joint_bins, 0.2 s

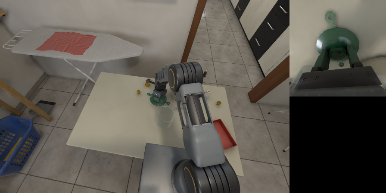R joints -18 63 81 1 36 -52, 553 161 28, -1 1 -100, 93 -36 -1, 51. Torso joints 576. Base. Camera 11 177 812, 56 8 -83, 15 -99 0

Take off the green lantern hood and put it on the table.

128 128 128 128 128 128 153 128 128 128 128
